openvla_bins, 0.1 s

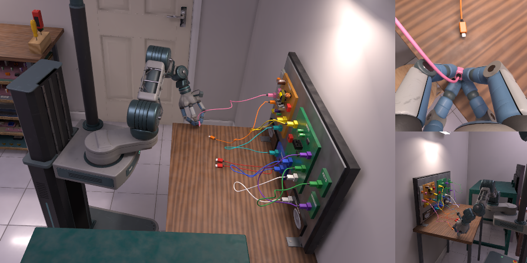R -6 -50 1705, 33 91 23, -94 34 1, 14, tips 0 -20 158, 13 0 154, 0 12 158, -12 0 157. Base. Camera 1068, 9 -78 -62

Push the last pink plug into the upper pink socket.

133 116 115 133 134 122 0 128 128 128 128 128 128 128 128 128 128 128 128 128 128 128
